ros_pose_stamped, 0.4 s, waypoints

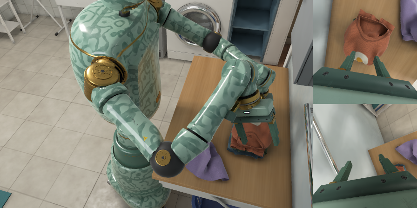R 538 -267 1151, 43 -31 -85, -85 18 -49, 80. L 554 19 921, 4 -11 -99, -100 -8 -3, 55. Base. Camera 416 -757 1790, -24 64 -73, 96 28 -6
right_pose: {position: {x: 0.5385, y: -0.2668, z: 1.1511}, orientation: {x: -0.584, y: 0.765, z: -0.262, w: 0.079}}
right_gripper: {position: 0.0800}
left_pose: {position: {x: 0.5537, y: 0.0188, z: 0.9206}, orientation: {x: 0.734, y: -0.676, z: 0.054, w: 0.026}}
left_gripper: {position: 0.0550}
base: {forward: 0.0000, left: 0.0000, turn_left: 0.000}

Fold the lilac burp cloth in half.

right_pose: {position: {x: 0.5383, y: -0.2666, z: 1.1512}, orientation: {x: -0.584, y: 0.765, z: -0.262, w: 0.079}}
left_pose: {position: {x: 0.5085, y: 0.0078, z: 0.9634}, orientation: {x: 0.816, y: -0.573, z: 0.073, w: 0.015}}
base: {forward: 0.0000, left: -0.0016, turn_left: 0.000}
